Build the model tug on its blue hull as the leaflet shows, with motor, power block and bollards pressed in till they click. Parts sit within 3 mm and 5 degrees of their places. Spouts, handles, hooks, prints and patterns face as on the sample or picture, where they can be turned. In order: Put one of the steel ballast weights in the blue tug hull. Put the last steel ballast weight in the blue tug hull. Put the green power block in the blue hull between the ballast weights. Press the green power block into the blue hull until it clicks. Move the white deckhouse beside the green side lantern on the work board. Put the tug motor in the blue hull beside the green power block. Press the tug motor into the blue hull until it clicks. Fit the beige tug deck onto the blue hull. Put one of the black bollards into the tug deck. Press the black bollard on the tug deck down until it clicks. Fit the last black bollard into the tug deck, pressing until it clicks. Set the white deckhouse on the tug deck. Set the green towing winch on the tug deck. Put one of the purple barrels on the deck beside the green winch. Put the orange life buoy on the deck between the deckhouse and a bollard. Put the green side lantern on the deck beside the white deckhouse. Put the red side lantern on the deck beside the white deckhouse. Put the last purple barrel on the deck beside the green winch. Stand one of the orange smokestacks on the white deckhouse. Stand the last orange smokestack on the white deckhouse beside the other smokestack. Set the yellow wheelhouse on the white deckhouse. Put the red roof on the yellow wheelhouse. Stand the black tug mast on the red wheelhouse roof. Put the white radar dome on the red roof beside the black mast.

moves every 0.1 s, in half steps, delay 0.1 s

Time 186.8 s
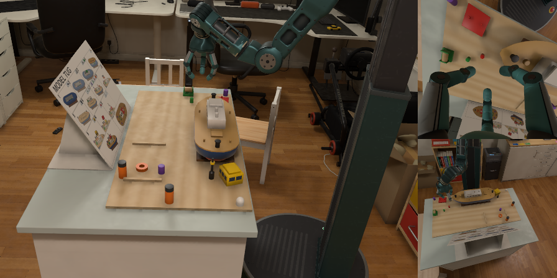C530 R499640608500600499486500401053t500466652i530517653m470517652e555609570

R485506595500538500500
R484506593502538502500
R484506589502534500500
R487508577502524500500
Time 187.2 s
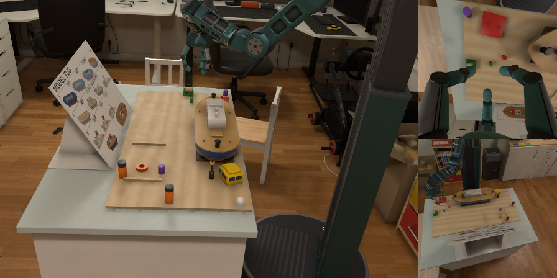C530 R496642627500600499460499408053t500465652i530517653m470517652e547601581

R490510563502514500500
R494514540
R496512522
R497508508500500502500
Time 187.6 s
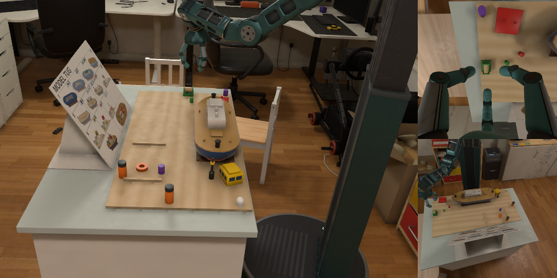C530 R494644639500600500452500412053t500465652i530517653m470517652e542593589

R500502502
R500500500500500500500
hold
hold
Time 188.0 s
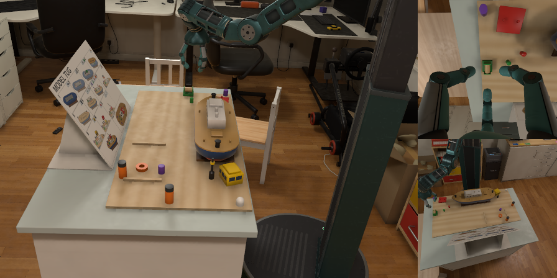C530 R494645639500600500452500412053t500465652i530517653m470517652e542592590

R500502500
R500510500e500512500
R500526500e500528500
R500542500e500542500
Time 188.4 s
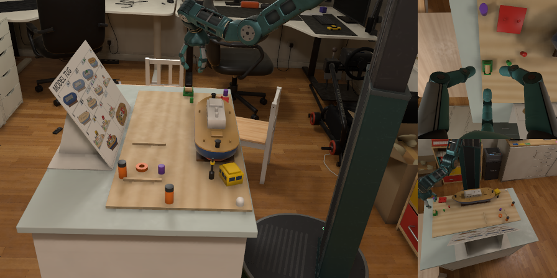C530 R494646639500600500452500412053t500465652i530517653m470517652e542593590

R500552500e500546498
R500554500e502546498
R500546500e500544500
R500532498e500544500
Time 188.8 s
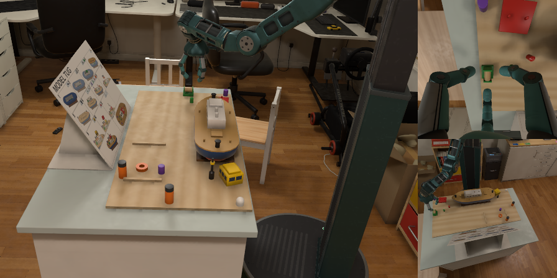C530 R494657639500600500452500412053t500465652i530517653m470517652e542602590

R500514500e500528500
R500504500
hold
hold
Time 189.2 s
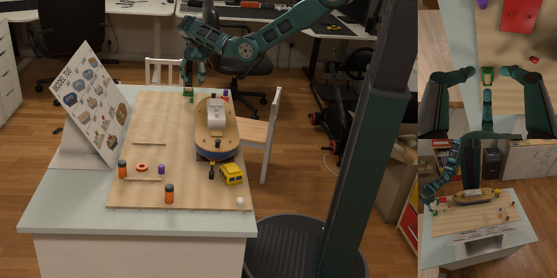C530 R494660639500600500452500412053t500465652i530517653m470517652e542608590

hold
Rt500510500i491495500m490506500
Rt500515502i490494502m479512501
Rt500516502i490494503m479512501
Rt500516500i489494501m485508500
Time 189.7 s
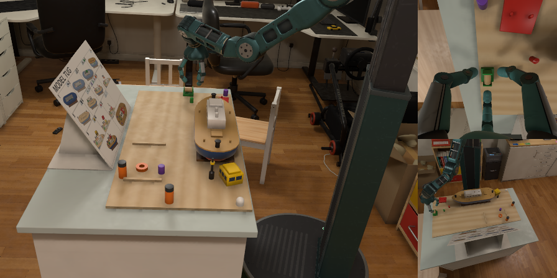C530 R494660639500600500452500412050t500474653i524514653m461522653e542607590

Ri487492498
Rt500506498
Rt500502499
hold
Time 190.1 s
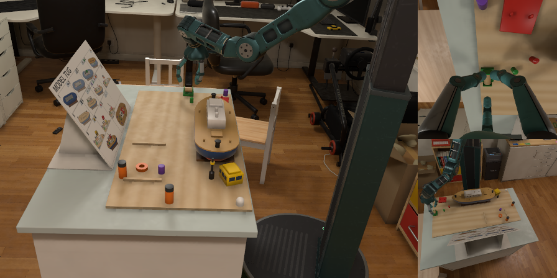C530 R494660639500600500452500412040t500489653i511506654m447531653e542607590

hold
R500504500
R500512500
R500524500
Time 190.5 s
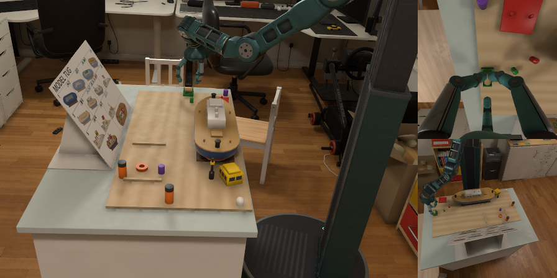C530 R494660639500600500452500412038t500490652i509505653m447531653e542607590

R500534500
R500536498500502500500
R500534500
R498524500502500500500
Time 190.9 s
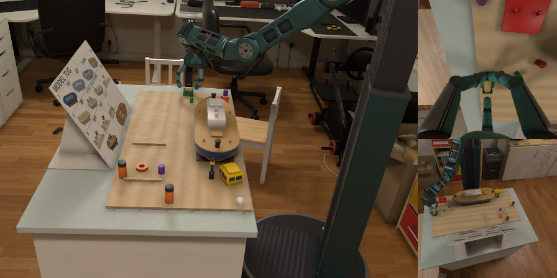C530 R494667639500600500451500413038t500490652i509505653m447531653e542608590

R500514500
hold
R500502500
hold
